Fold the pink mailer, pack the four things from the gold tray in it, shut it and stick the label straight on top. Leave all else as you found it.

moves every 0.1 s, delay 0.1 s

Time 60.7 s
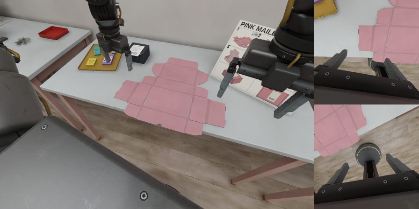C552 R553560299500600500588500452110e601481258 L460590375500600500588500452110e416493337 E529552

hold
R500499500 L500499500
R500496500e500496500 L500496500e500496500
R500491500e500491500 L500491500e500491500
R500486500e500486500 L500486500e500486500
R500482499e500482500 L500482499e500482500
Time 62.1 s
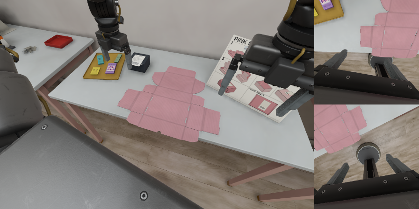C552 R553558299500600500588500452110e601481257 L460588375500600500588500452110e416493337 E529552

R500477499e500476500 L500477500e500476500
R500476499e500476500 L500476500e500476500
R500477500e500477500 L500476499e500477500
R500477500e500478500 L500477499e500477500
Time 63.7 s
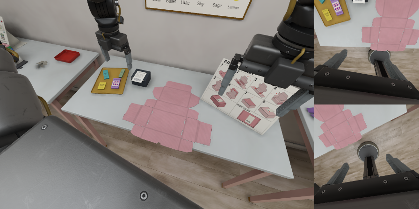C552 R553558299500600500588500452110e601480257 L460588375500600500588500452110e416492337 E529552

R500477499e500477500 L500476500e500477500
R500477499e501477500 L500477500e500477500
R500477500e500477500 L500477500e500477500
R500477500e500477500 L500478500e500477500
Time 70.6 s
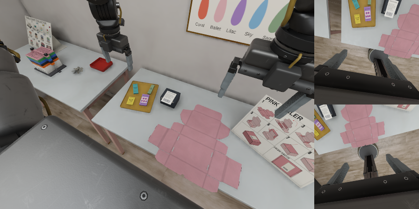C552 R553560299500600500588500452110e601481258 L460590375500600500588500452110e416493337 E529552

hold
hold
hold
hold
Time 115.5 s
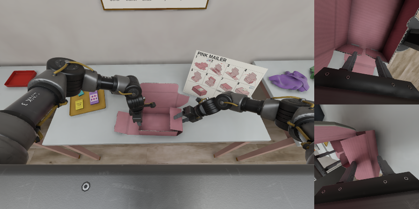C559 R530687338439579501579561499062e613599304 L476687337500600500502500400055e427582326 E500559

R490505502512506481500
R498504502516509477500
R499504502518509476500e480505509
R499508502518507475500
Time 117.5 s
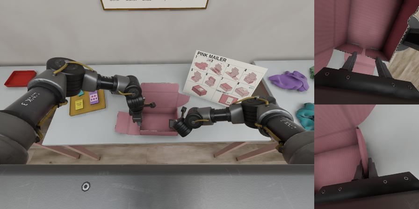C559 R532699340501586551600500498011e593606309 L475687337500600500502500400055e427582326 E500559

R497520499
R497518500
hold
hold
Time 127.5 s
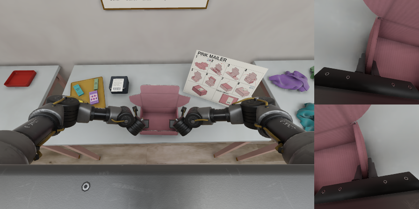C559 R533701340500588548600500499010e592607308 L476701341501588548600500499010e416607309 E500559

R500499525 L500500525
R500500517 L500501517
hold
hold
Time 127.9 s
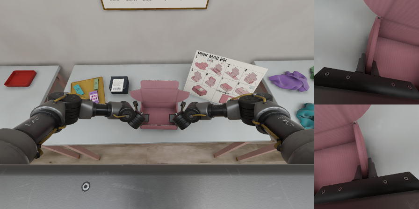C559 R533701350500587549600500499010e590605311 L476701350501587550600500499010e418605311 E500559

L500501500
hold
hold
hold
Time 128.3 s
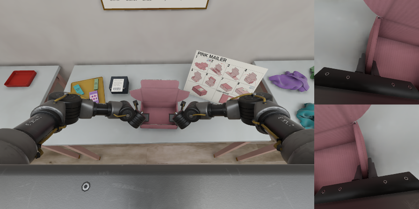C559 R533701350500587550600500499010e590605311 L476701350501587550600500499009e418605311 E500559

R499501499
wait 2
R499502501501500500525 L500502503500500500525
R499502503501501500500 L500502506
R499498503 L500498506501500500500
R500490501499500501500 L500489503500500499500e496493505
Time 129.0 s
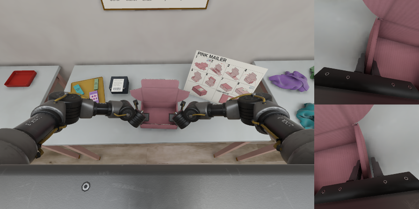C559 R532701350501587550600500498034e589605312 L476701352501587549600500498027e419605311 E500559

R500469498491499505500e518485506 L500468498491501495500e483483509
R501449495483498509506e527474510 L499447495482502492540e474471513
R505441491481494510500e533467510 L494442494479508493540e472466514
R512449486484487508500e536467506 L488453493481515496535e476465513
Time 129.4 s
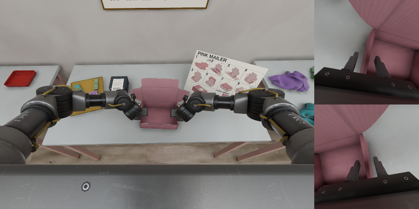C559 R533685348491593535600509501040e598597314 L476685350510593534599491495063e411596315 E500559

R520467481491478504500e540473497 L480473494486524502500
R526480478498470501500e544478489 L475487495491531506500
R530489475502466499500 L472497495494535509500
R531490474504465499500 L472498495495535509500
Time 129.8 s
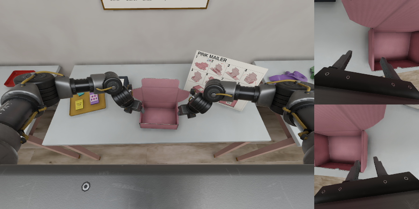C559 R541676341479595524593512533041e614588311 L467678348513598516592494461084e404586318 E500559

R531490474504465499500 L472498496495535509500
R530490475504465499500 L471499495495536509500
R530490475503465499500 L472499495495536508500
R530491475503465499500 L471499494496534508500
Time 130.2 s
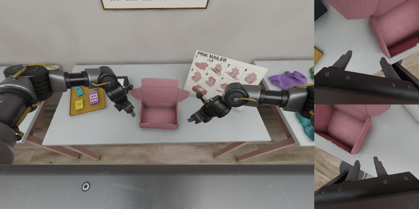C559 R552672333471594519573509568041e626584305 L458678346508599506569499428084e403582320 E500559

R530491475504465499500e528480480 L467500492496525507500e492486502
R530491475504465499500e526479481 L461500489497512506500
R530490475504465499500 L451501484498491503500
R529490475503466499500 L443502479499475501500
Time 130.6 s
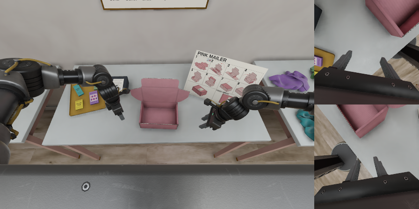C559 R563669323466594509536504593041e636576297 L445677343501600500547500412084e399576320 E500559

R524492479503471499500 L439503476500466500500
R518494484502478499500 L438503475500463500500
R511497490501487500500 L439504474500462500500e452497462
L439504474499462500500
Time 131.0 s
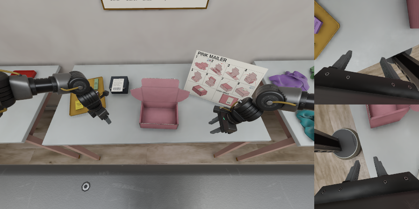C559 R572666316466594500501500600040e644571291 L423678334500600500580500440084e381577309 E500559

R501500499500499500500 L440503475500463500500
L439503475500463500500
L440503474500464500500
R500500500 L438504473500463500500
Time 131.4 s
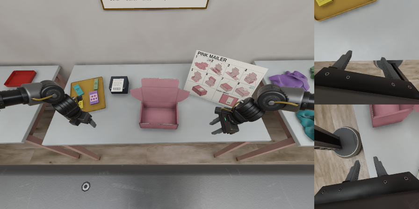C559 R572665315465594500499500600040e644570290 L397680323500600500600500490084e361574288 E500559

L440503475500464500500e473488460
L441503475500465500500
L450502479500469500500
L461502483500476500500
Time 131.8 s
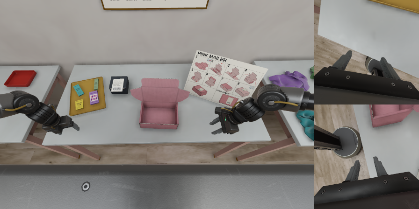C559 R573666315465594500499500600040e644570290 L375681314500600500594500535084e352570274 E500559

L478501491500486500500
L490500497
hold
hold
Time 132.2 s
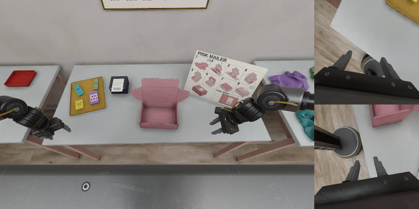C559 R573666315466594500499500600040e644570290 L369681311500600500588500547084e351569271 E500559

L501500500
hold
hold
R500499500
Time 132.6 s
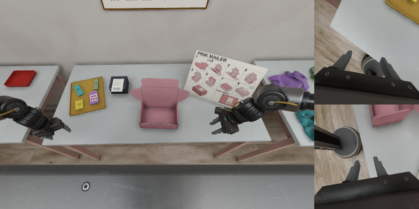C559 R573666315466594500499500600040e644570290 L369681311500600500589500546084e351569271 E500559

hold
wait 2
B503500499
B512500496
R500500501 B526500491
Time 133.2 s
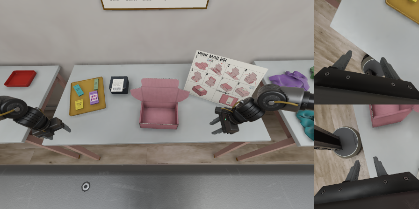C559 R573665316466594500499500600040e644570291 L369681311500600500589500546084e351569271 E500559

B540499486
B551499482
B560499479
B564499479
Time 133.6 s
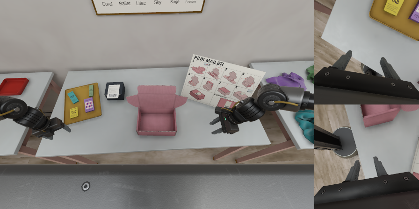C559 R573665316466594500499500600040e645570293 L370681312500600500589500546084e351569275 E500559

L500500500 B566499476
B563499477
B559499478
B550499482
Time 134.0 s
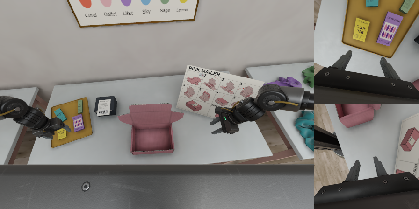C559 R573665315466594500499500600040e645570292 L369681311500600500589500546084e351569274 E500559

L500499498 B539499486
B525500492
hold
hold
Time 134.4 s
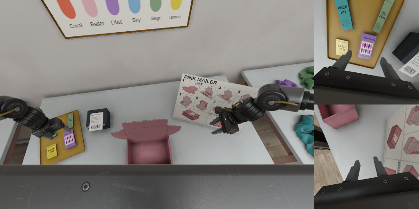C559 R572666315465594499499501600040e644570289 L369681310500600499589500546084e351569269 E500559

hold
hold
hold
hold
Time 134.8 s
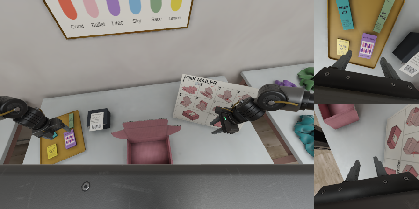C559 R573665316466594500499500600040e644570291 L369681312500600500589500546084e351569272 E500559

L501517501500500500492
L501533500
L501544499
L500543502
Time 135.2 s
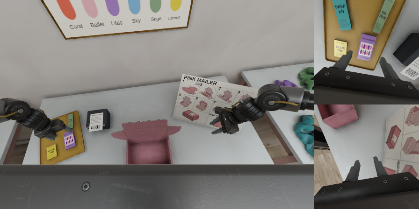C559 R572665315465594500499500600040e644570290 L369687311500600500589500546076e352573272 E500559

L501536502
L501527501
L500518499
L500512499
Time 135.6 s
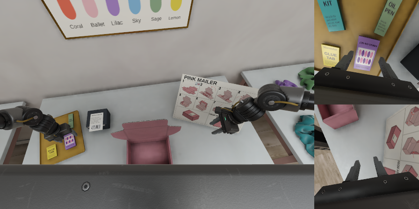C559 R573665315466594499499500600040e644570290 L370702312500600500589500546076e358583276 E500559

L500507499
hold
hold
L500500500500500500477
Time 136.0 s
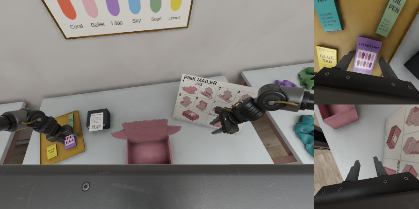C559 R573665316466594500499500600040e644570290 L370704312500600500589500546076e359585277 E500559

hold
hold
hold
hold
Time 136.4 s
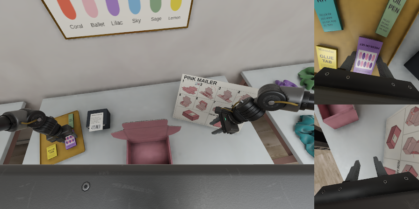C559 R572665316466594500499500600040e644570290 L370704312500600500589500546057e359585277 E500559

hold
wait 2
L500487500
L501472500e489480497
L501454501
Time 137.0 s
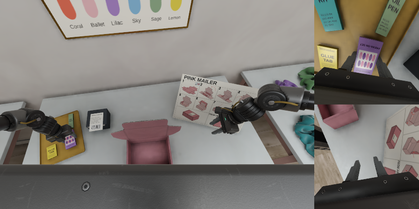C559 R573665315466594500499500600040e644570290 L370702312500600500589500546057e359584276 E500559

L505447499499502500500
L514448497499508500500
L525458494499516500500
L537473491500526500500
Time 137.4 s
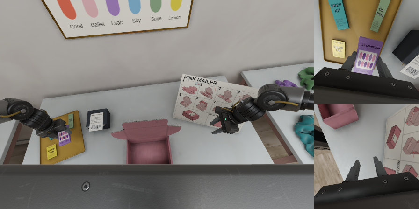C559 R573665316466594500499500600040e644570290 L373683311500600500591500541057e352572272 E500559

L545487490500534500500
L550495489499538500500e509505517
L553498488499538500500e512508522
L553499486499537500500e514511523
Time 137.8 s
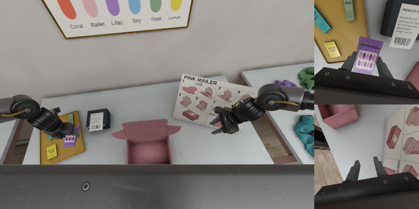C559 R573665316466594500499500600040e644570290 L390678308499600500600501499057e353571274 E500559

L552500482500537499500e516512523
L555499476500538499500e519514525
L558499469500538499500e524520527
L560499459499537500500e531527530
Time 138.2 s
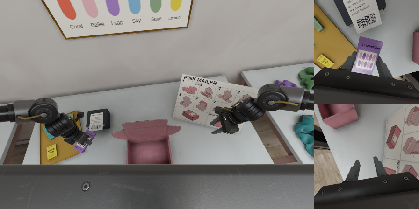C559 R573665315466594500499500600040e644570290 L410678300500600500587500451057e359575283 E500559

L560499454499536500500e541532534
L563499458500534500500e556535542
L567501467500532500500e576532554
L571502482500527500500e596520563
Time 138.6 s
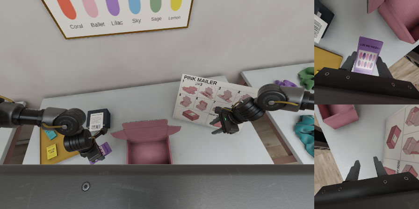C559 R573665316466594500499500600040e644570290 L433677285500600500556500417057e373586296 E500559

L572503496499521500500e605506559
L573503507499516500500e601497547
L574503510500515500500e598493534
L573503511500515500500e589493521
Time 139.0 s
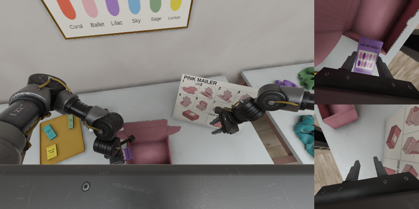C559 R572666315466594499499500600040e644570290 L460679283500600499532499405057e409591317 E500559

L571503511500515500500
L560503509500512500500
L547502508500510499500
L526501504
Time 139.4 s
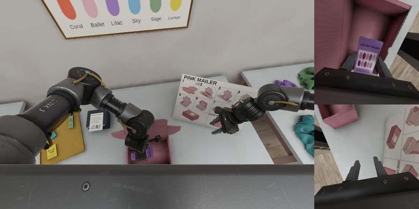C559 R572665315465594500499500600040e644570290 L485680288499600499514500401057e439589323 E500559

L511500502
hold
L499500500
hold
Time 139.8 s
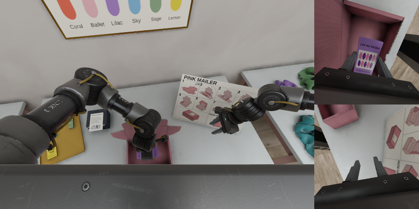C559 R573665315466594500499500600040e644570290 L490680289500600499511499401057e444589323 E500559

L500508500
L500521500
L499532500
L499537501501500500500
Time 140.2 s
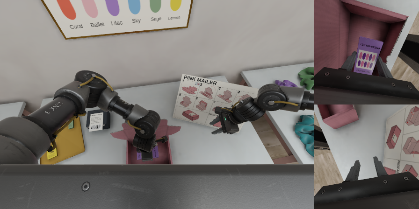C559 R572665315465594500499500600040e644570290 L490687289500600499511499401057e443594321 E500559

L499537500e498520488
L500538500
L501532500
L500525500
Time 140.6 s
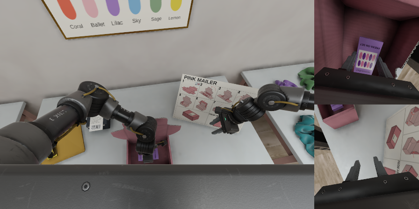C559 R573665315466594500499500600040e644570290 L490699289500600500511500401057e443600317 E500559

L499515500500500500514
L499507500500500500510
hold
hold
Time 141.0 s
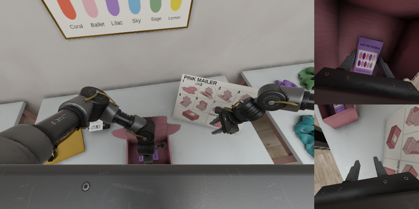C559 R573665315466594500499500600040e644570290 L490705289500600500511500401067e443604314 E500559

L500485500
L500458500e502476516
L496436500500499500509e500463524
L487431499500498500500e497457526
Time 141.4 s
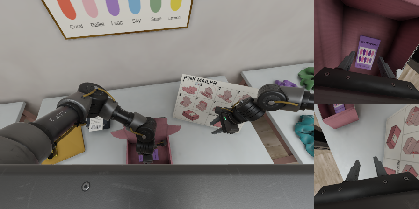C559 R573665315465594500499500600040e644570290 L490695289500600500511500401067e442601316 E500559

L468446495500494500500e483463521
L445469492500489501500e459478512
L427489488499485501500e436492501
L419498487499483501500e419499491
